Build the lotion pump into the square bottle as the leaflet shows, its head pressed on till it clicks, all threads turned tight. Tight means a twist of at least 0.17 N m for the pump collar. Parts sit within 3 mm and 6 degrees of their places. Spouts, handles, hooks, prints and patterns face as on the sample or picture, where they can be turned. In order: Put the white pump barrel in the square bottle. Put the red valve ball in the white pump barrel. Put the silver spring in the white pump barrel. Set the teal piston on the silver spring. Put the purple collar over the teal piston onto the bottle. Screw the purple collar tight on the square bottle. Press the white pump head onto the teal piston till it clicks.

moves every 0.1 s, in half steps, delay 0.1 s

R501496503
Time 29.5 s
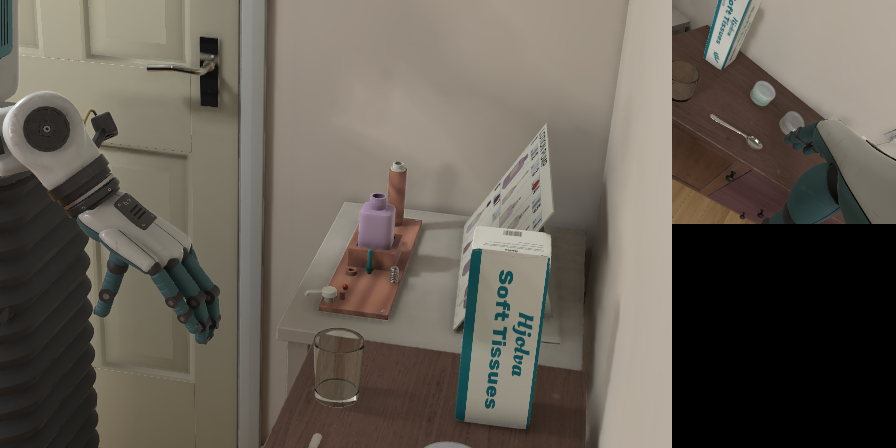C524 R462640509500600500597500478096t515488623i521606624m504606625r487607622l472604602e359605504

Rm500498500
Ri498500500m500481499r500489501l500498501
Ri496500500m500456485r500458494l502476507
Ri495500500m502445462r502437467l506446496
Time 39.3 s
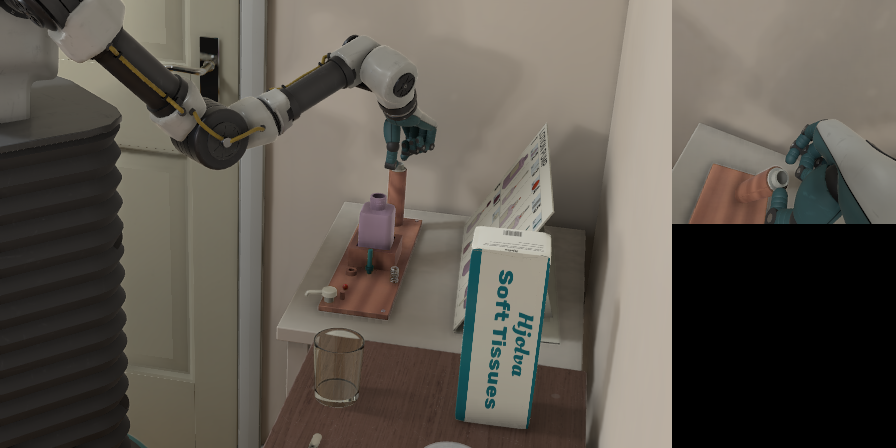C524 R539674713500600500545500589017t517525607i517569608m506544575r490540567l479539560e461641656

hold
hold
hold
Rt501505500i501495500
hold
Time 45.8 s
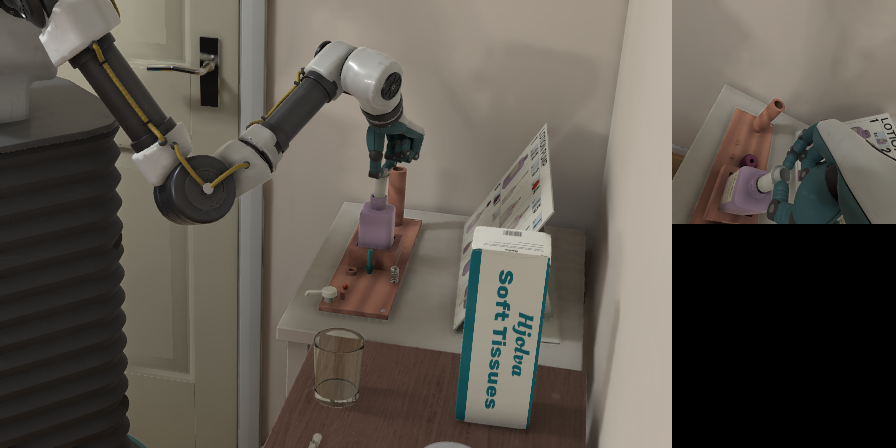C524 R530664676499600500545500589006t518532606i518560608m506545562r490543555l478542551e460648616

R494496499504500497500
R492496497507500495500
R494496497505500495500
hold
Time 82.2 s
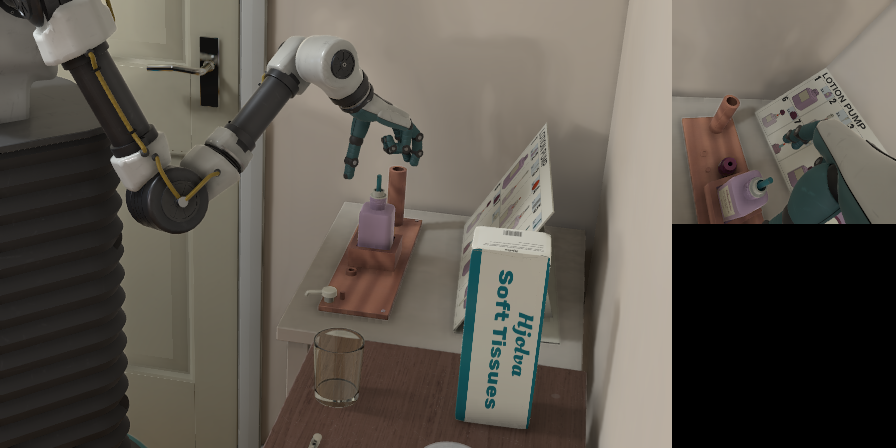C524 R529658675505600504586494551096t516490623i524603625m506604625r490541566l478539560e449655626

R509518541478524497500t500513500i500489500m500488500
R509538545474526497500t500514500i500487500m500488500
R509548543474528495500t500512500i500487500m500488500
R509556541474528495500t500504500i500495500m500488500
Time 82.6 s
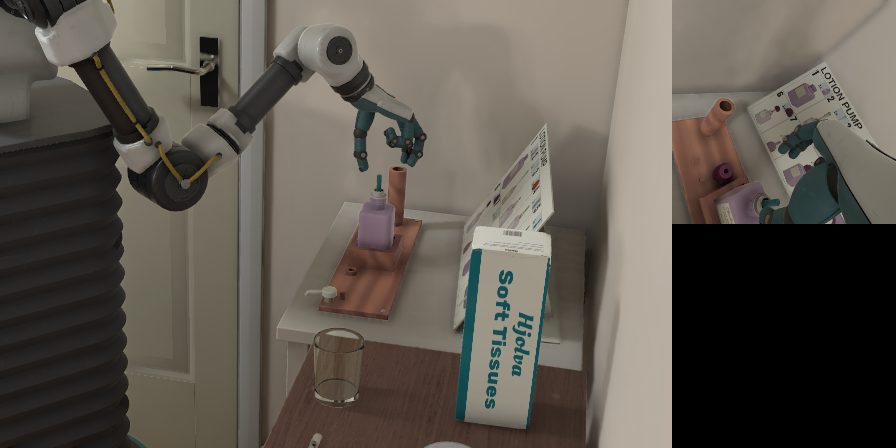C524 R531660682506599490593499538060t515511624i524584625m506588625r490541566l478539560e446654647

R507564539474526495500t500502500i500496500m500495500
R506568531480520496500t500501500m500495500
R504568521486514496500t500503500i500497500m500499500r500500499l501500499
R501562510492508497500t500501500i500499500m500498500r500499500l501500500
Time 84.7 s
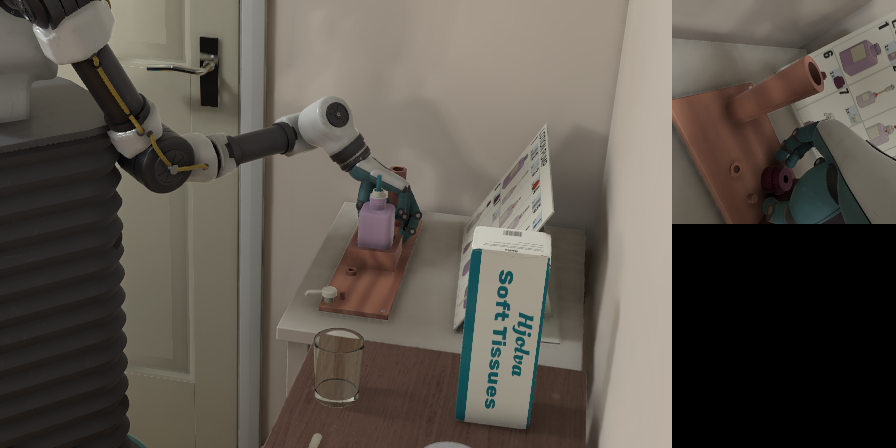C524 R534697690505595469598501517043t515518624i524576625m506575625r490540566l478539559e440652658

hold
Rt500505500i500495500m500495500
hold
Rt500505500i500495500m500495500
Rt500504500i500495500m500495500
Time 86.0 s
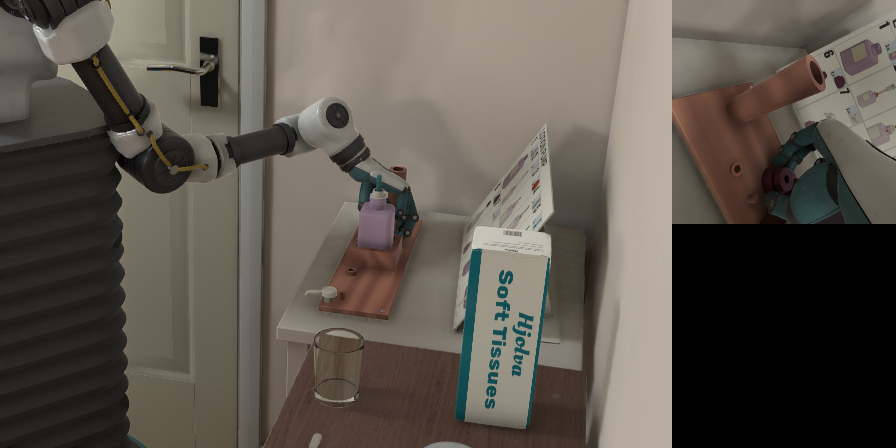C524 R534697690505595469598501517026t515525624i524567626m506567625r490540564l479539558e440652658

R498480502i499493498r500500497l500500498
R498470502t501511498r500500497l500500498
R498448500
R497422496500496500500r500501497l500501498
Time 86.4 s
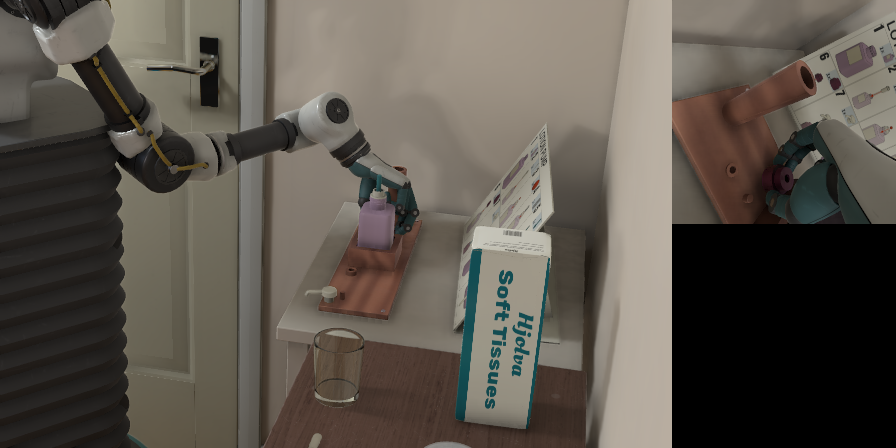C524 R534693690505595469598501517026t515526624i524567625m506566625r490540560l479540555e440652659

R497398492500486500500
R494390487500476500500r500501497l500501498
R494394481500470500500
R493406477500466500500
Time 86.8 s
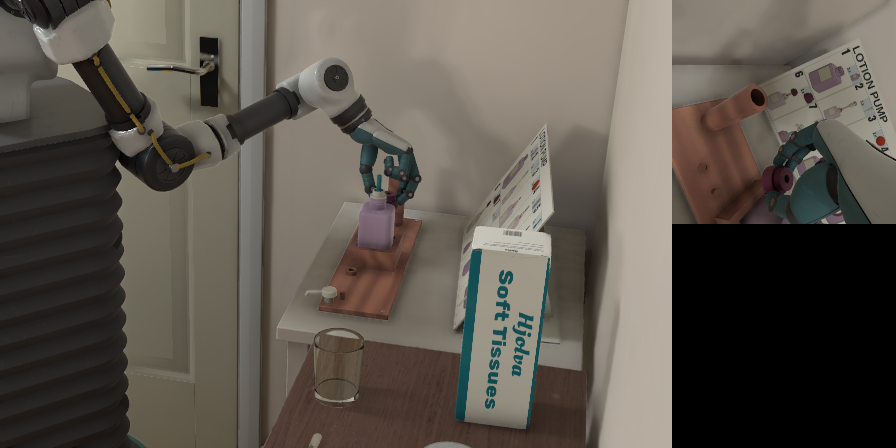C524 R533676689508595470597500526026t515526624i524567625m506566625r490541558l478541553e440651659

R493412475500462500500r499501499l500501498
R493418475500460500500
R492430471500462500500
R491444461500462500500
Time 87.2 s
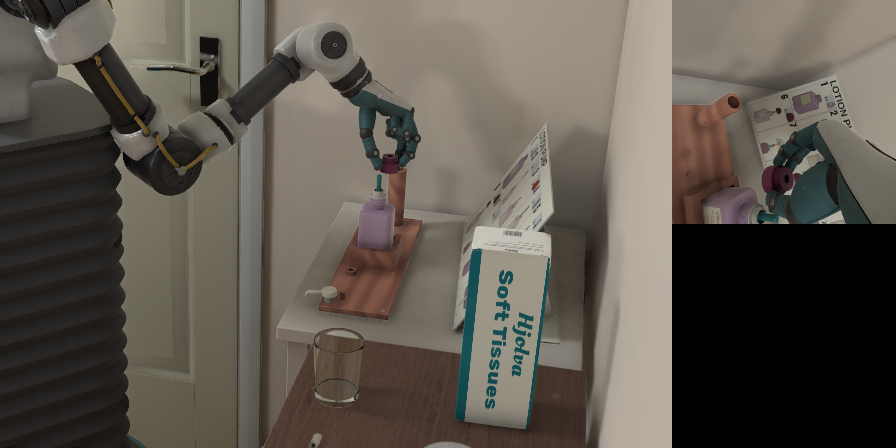C524 R533659684515595474587500550026t515526624i524567625m506566625r490542556l478542551e444652655

R489468456500466500500
R491496461500476500500
R491510473500486502500
hold
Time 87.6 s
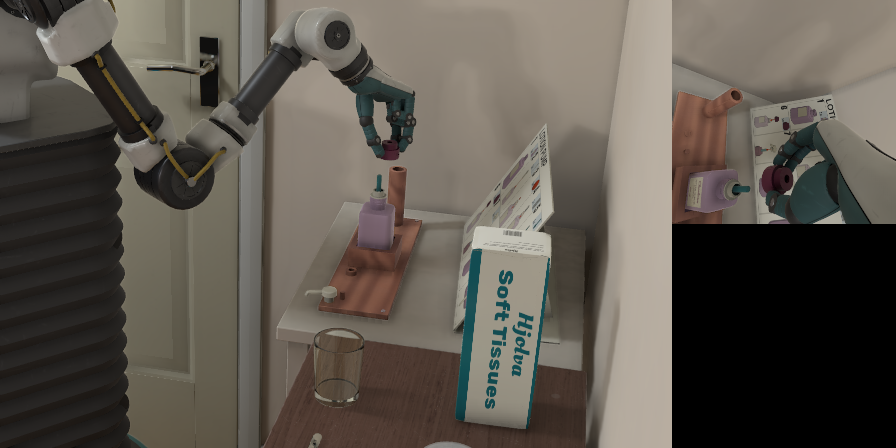C524 R531652676521595478573500568026t515526624i524567625m506566625r490542556l478542551e449653642

R496498500500498500500
hold
hold
hold
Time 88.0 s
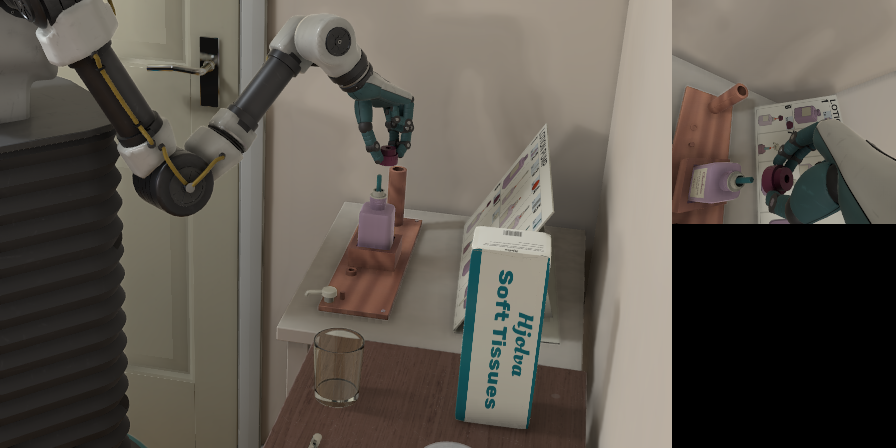C524 R531653675521595478571500571026t515526624i524567625m506566625r490542556l478542551e449654639

hold
R498498498
hold
hold
R498496500
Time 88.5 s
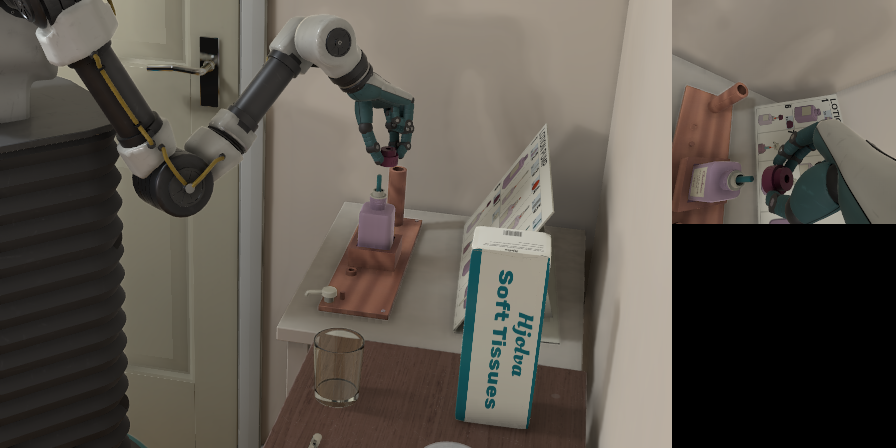C524 R531653674521595478571500570026t515526624i524567625m506566625r490542556l478542551e449654638

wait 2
R490508503
R483522506
R483534506
R487538504
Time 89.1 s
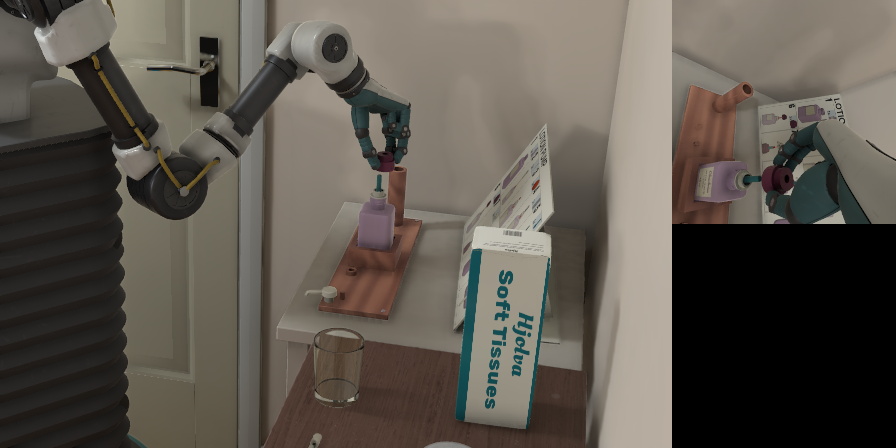C524 R529658675521595478571500570026t515526624i524567625m506566625r490542556l478542551e445656639

R492538501
R496530501
R498522500
R498512500
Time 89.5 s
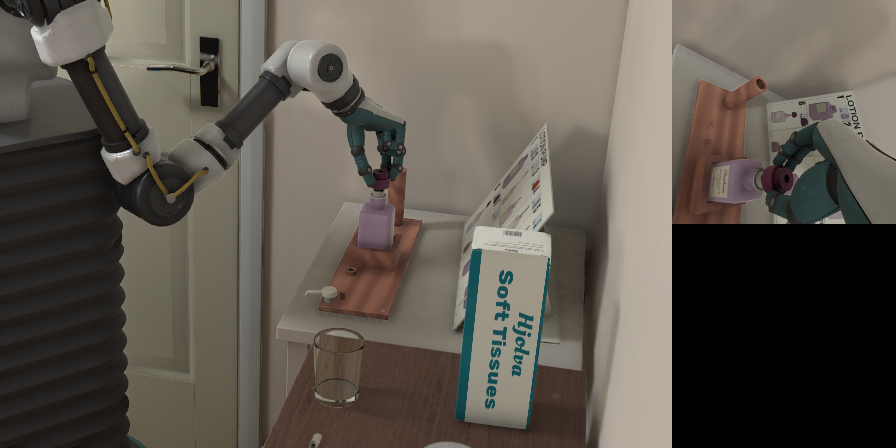C524 R528664675521595478571500570026t515526624i524567625m506566625r490542556l478542551e442657637

R498504500
hold
hold
hold
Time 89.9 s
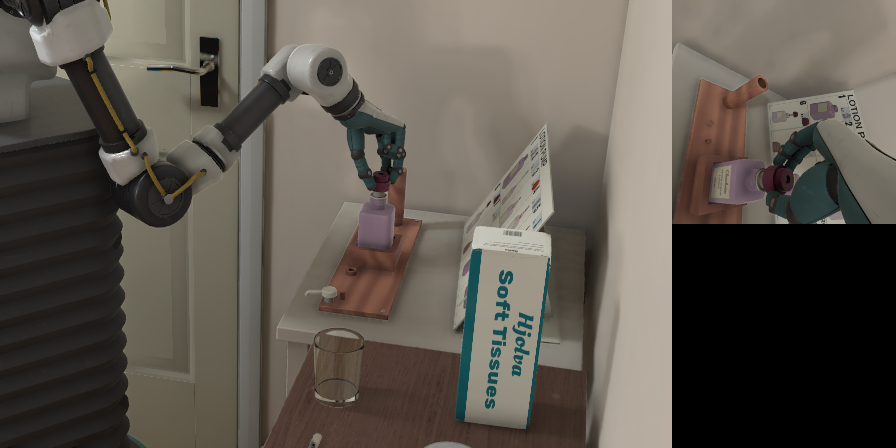C524 R528665675522595478571500570026t515525624i524566625m506566625r490542556l478542551e441657637

hold
hold
R496496500
R496492500
hold
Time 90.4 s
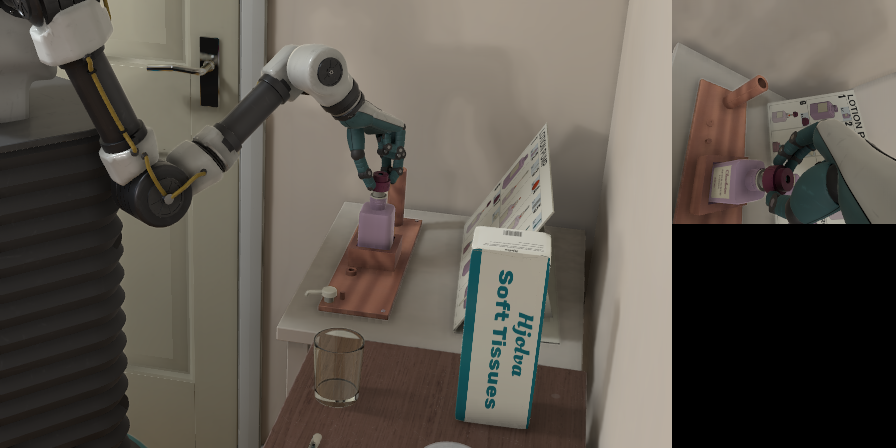C524 R528665675522595478571500570026t515525624i524566625m506566625r490542556l478542551e442657637

R496496501
R496500501t501512497i500494499m499495499r500501499
R496504501
hold
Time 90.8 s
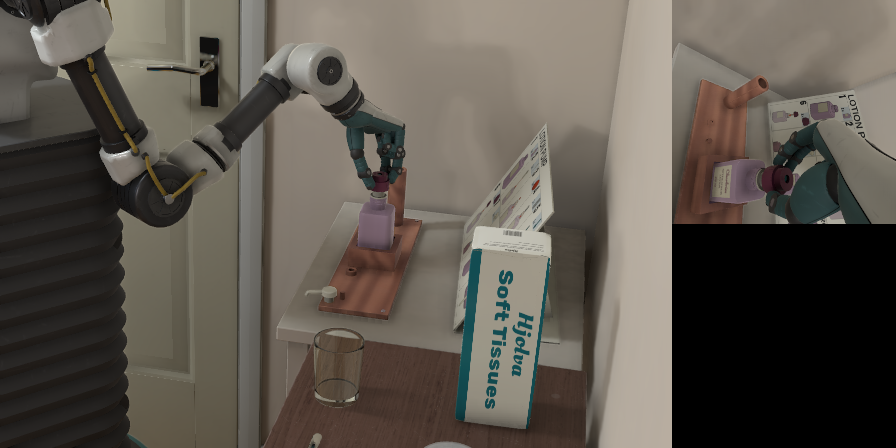C524 R528665675521595478571500570026t515526624i524567625m506566625r490543556l478542550e441657637

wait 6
R498496502
hold
hold
hold
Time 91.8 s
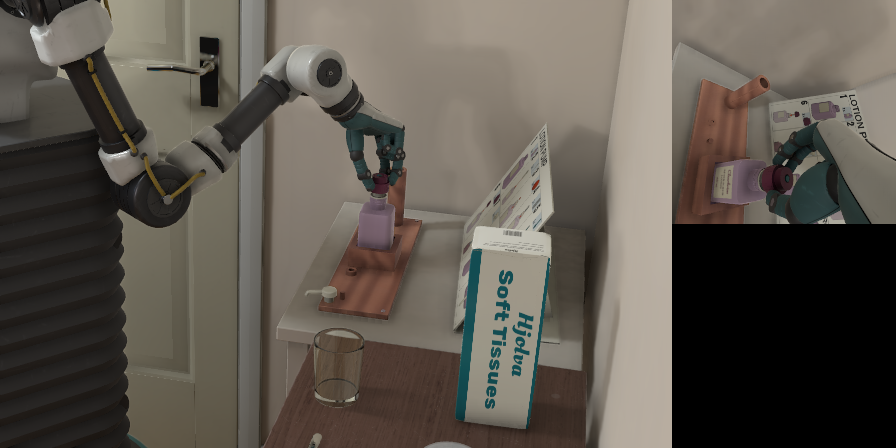C524 R528666675521595478571500570025t515526624i525567626m506566626r490543556l478542550e441658637

R498502500
R498508500
R498512498
R498510500
R498510500
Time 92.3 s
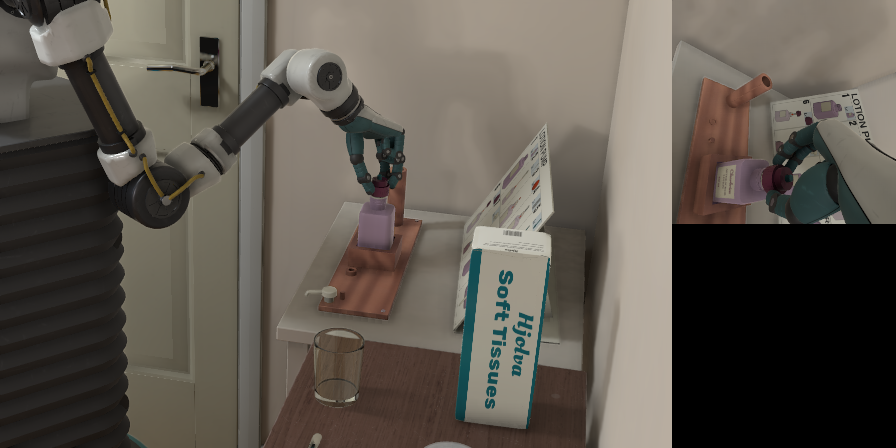C524 R528668675521595478571500570025t515526624i525567626m506566626r490543556l478542550e440658636

R498510502
R498510500
hold
hold
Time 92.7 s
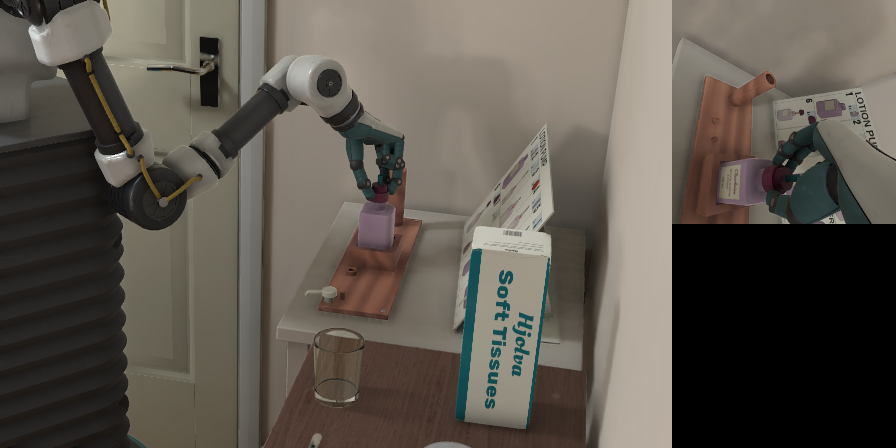C524 R528670675521595478571500570025t515526624i525567626m506566625r490543556l478542550e439658636

hold
Ri498493498m501495499
R498498500500510500500
R498498500498524500500
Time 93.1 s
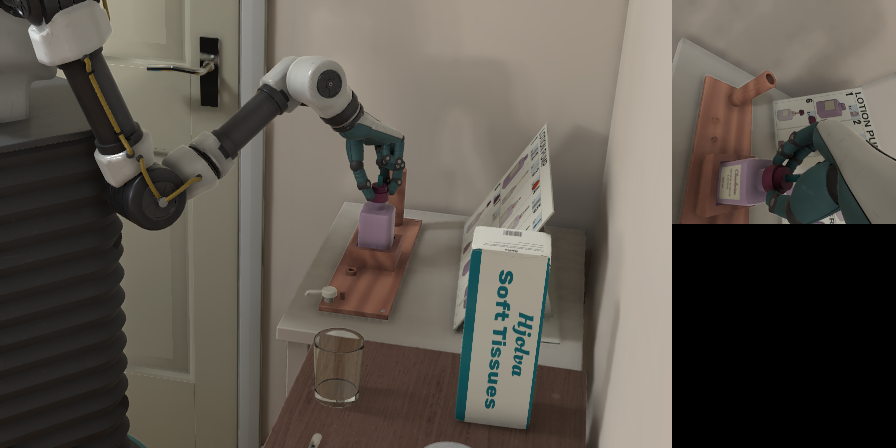C524 R528670675521595478571500570025t515526624i524567626m506566626r490543556l478542550e439658636

R500500502498536500500
R500500502498540500500
R500498500500542500500
R500498500500542500500
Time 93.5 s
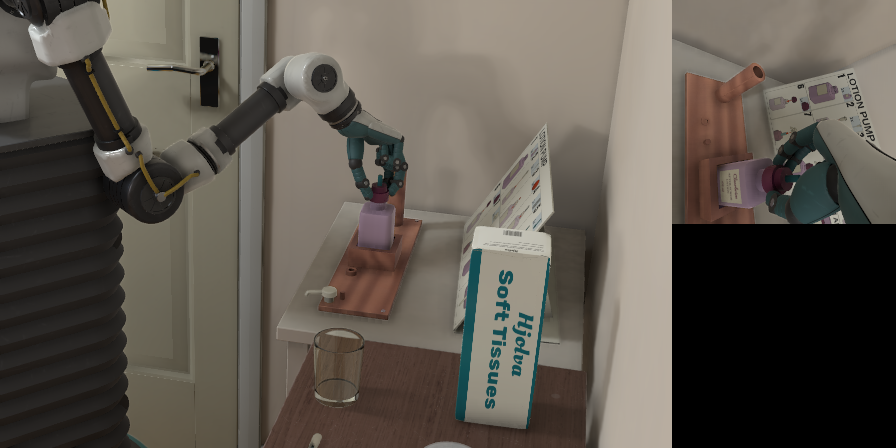C524 R528670675516595473586500551026t515525624i524566625m507566626r490543556l478542550e437657645

R500498500500542500500
R500498500498542500500
R500498500498534500500
hold
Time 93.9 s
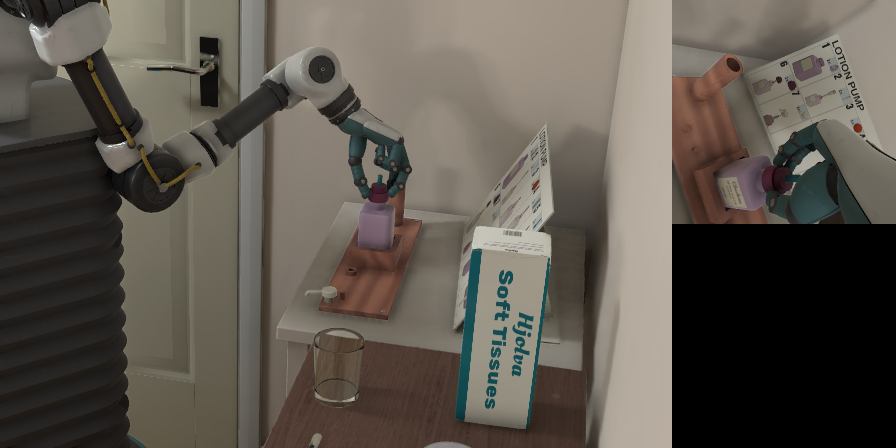C524 R528670675508595471596500528026t515525624i524566625m507566626r490543556l478542550e437656650

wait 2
Rt501506499i499497499m500498499
Rt499500500i500499500m500499500
Rt500498500i500502500m500502500
Rt500496500i500504500m500504500
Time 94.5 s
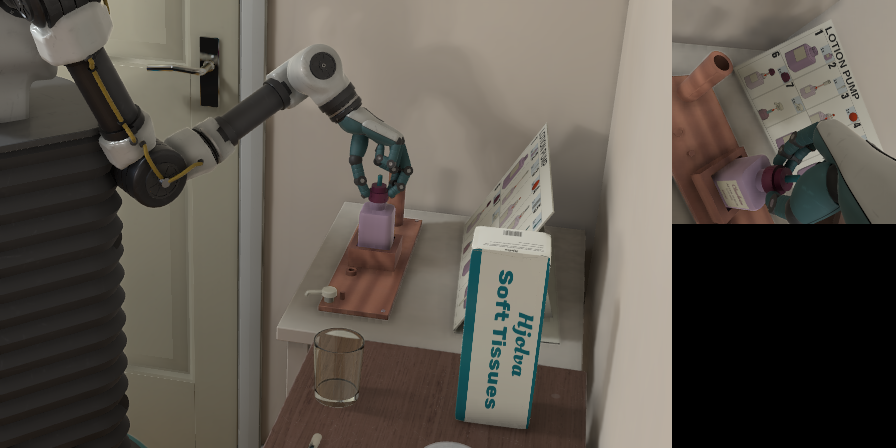C524 R528670675506595469598500520027t515524624i524567625m507566626r490543556l478542550e438655652

Rt500493500i500509500m500510500r500499502l500499501
Rr500498506l501498505
R498496500t500497500i500504500m500505500r500499504l500498504
Rr500497504l501498506
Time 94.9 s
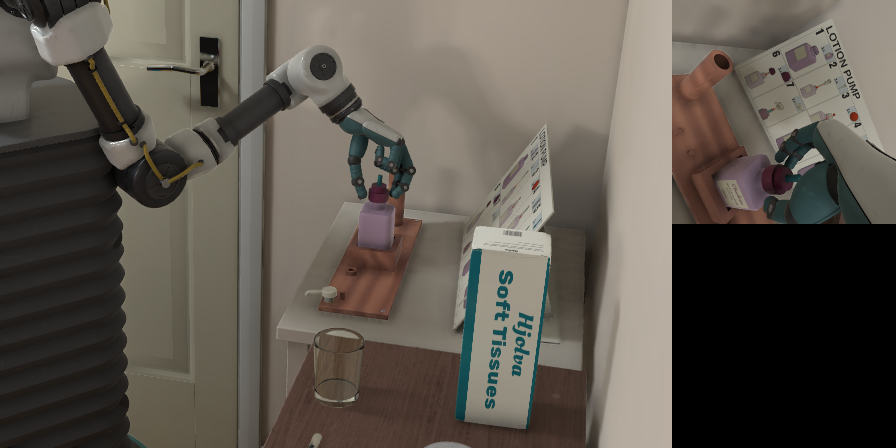C524 R529670675506595469598501520043t515518624i524575625m507576626r490541559l478540553e438655651

R498496500506500501500t500501500r500499505
R498496498518500502500l501500504
R497496494526500505500l501500502
R497496494530502506500r500500502
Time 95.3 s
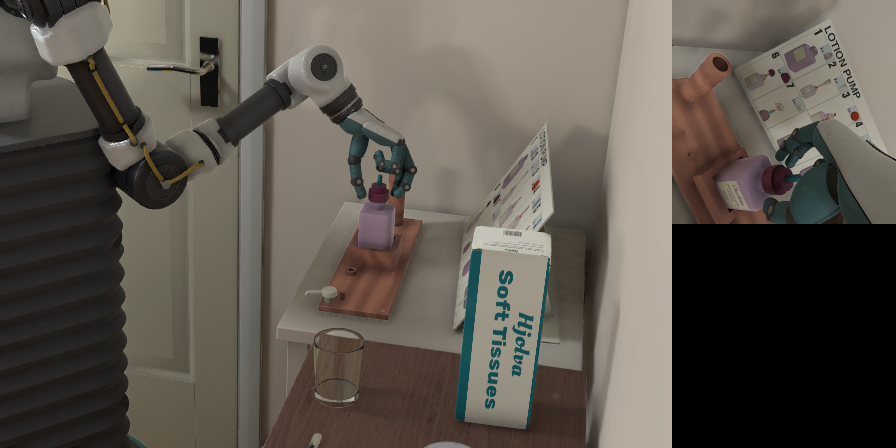C524 R529670675505596474598500521042t515518624i524575625m507576626r490540564l479539558e438656650

R499496494530500506500l500500501
R499496496530500506500r500500501
R499498496523478507500
R498498500511438505500
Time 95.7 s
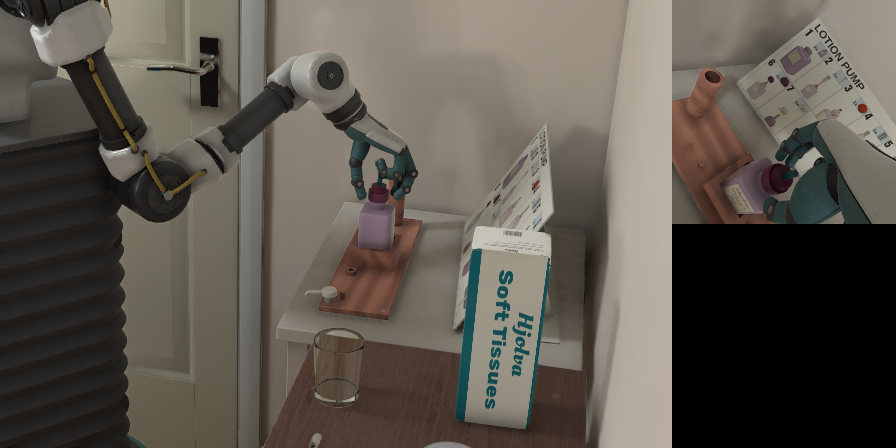C524 R528670675500600497598500521042t515518624i524575625m507576626r490540566l479539560e442657636

R498496500504406502500
R498494500502392500500
R498496500502390500500
R498496502502390500500
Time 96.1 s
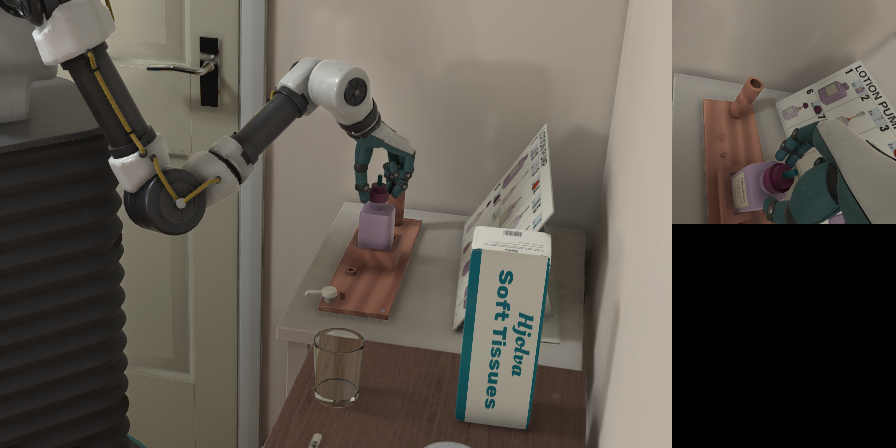C524 R528671675499600499566501575042t515518624i524575625m507576626r490540566l479539560e453652617

R500494502502388500500
R500494502502386500500
R500494502502386500500
R498496502502384500500
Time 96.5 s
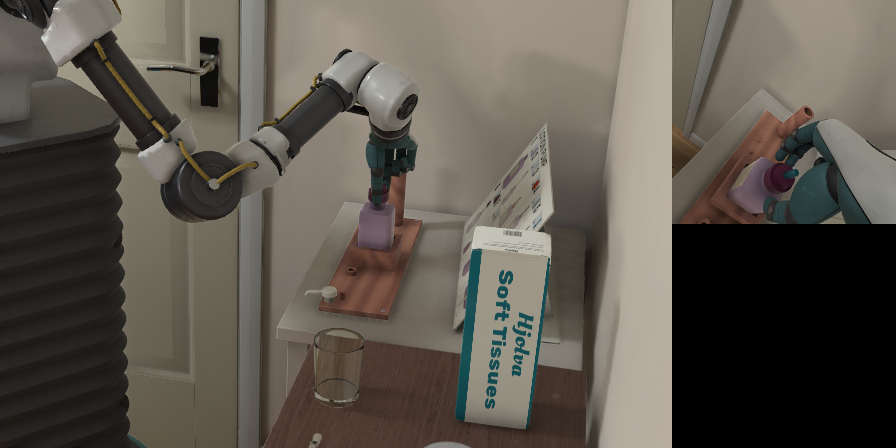C524 R528671675499600499504501600042t515518624i524575625m507576626r490540566l479539560e464645615

R496494501502402500500
R496494503502444500500
R496494501500480500500
R496496498
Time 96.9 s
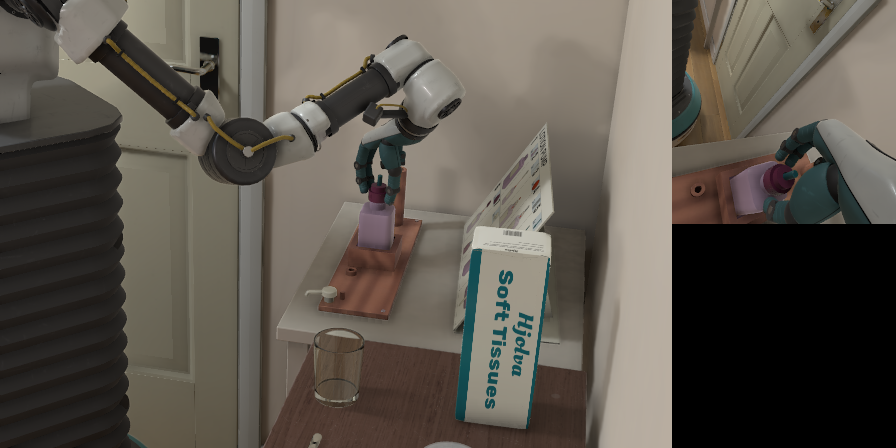C524 R528670675500600500443500582042t515518624i524575625m507576626r490540566l479539560e473637629

hold
hold
hold
R500498502
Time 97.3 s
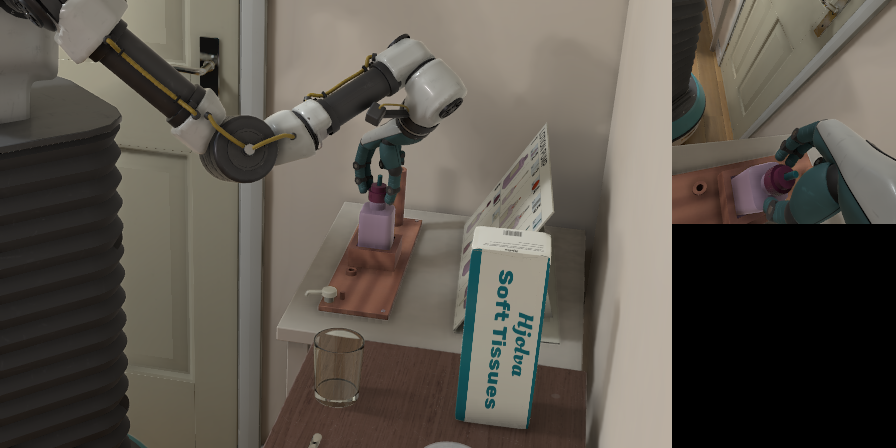C524 R528670675499600500442500582042t515518624i524575625m507576626r490540566l479539560e474637629

hold
hold
hold
R498496502t500505500i500495500m500494500
R498494502500508500500
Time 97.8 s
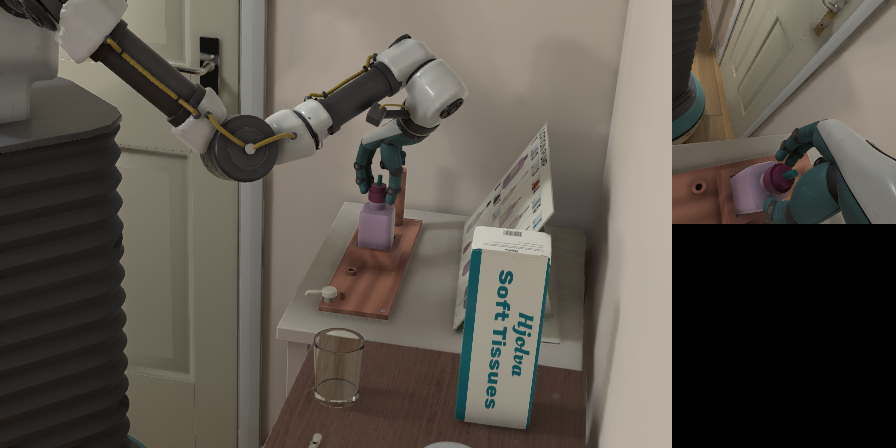C524 R529670675499600500442500582042t515519624i524575625m507576626r490540566l479539560e474637629

R498494502500542500500t500505500i500495500m500494500
R498496498500580498500t500504500i500495500m500494500
R497498496500600498500t500504500i500495500m500494500
R496498498500606500500t500504500i500495500m500494500
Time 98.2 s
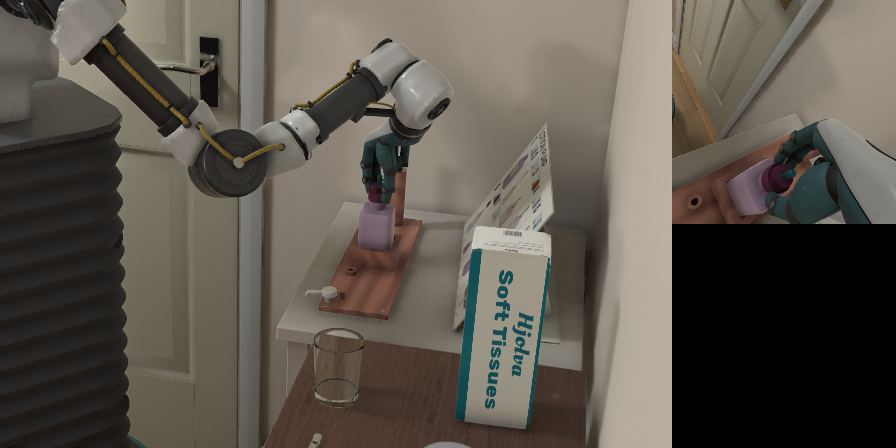C524 R529670675500600499475500597029t515524625i524569626m507568626r490540566l479539560e470640622

R496498501500604500500t500501500i499499500m500498499
R496498501500604500500t502512497i499495498m499494497r500500499l500500499
R496498501500606500500t503523493i498490497m499489495r500500497l501500497
R496498500498608500500t504529490i498486496m499486494
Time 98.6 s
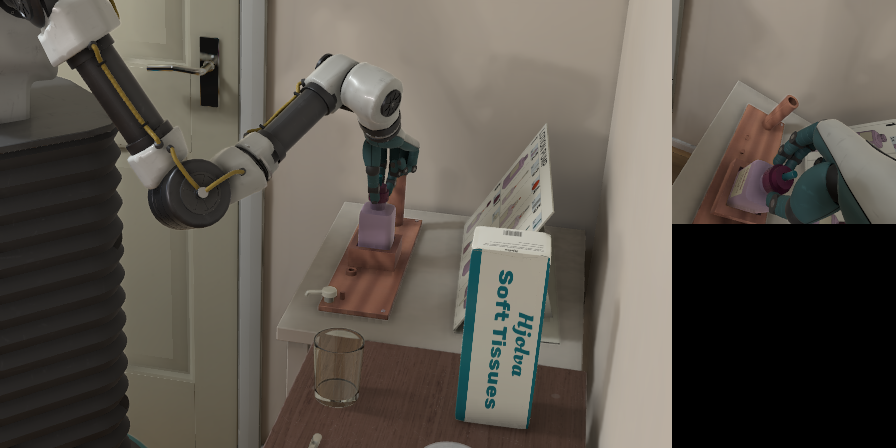C524 R529670675499600500546500589026t514526624i524567625m506566626r490540566l478539559e458649614

R496498500498608498500r500500497
R498498500498608498500i498485495m500485494r500500497l501500497
R498496502498608500500
R498496502496606501500r500500497
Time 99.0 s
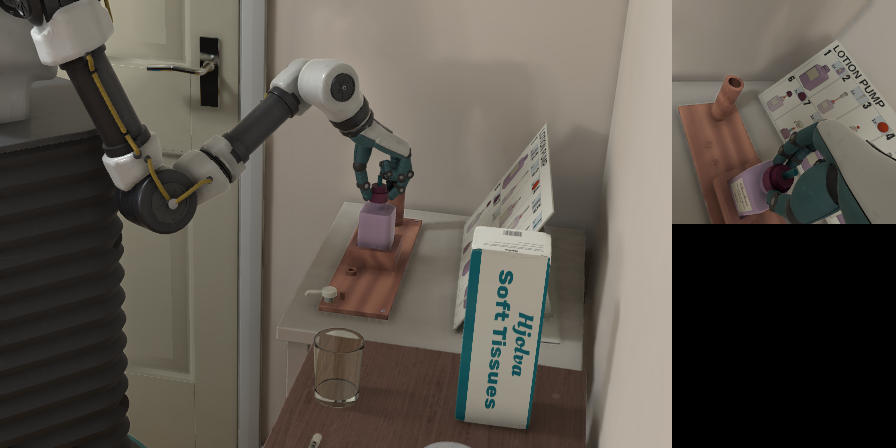C524 R528670675500600501597500525024t515527624i524566625m507566625r490540561l479539555e442657635

R496496501496606501500t503528490i498486496r500501497l500500498
R496496501496604500500
R496498501498606500500
R496498501498606500500r500501498l500501498
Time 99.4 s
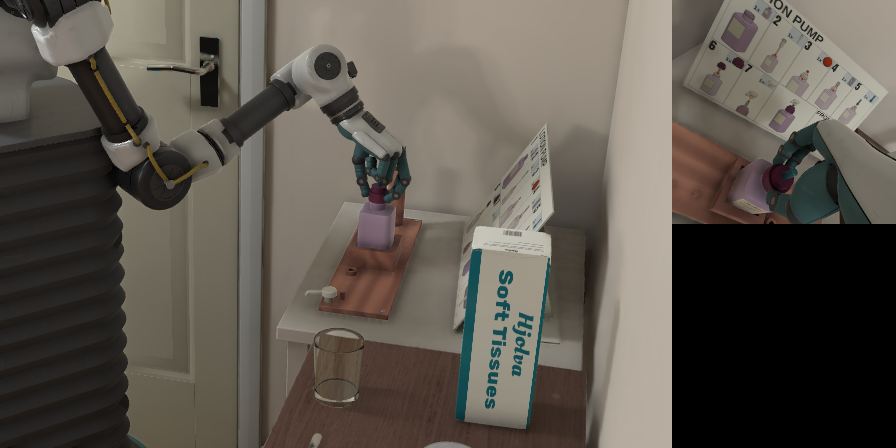C524 R528671675500600501589501454024t515527624i524566625m507566625r490540558l479539553e441654653

R498496502498608500500
R498496502498600500500
R498496502498566500500r500501499l500501499
R498496500500526500500
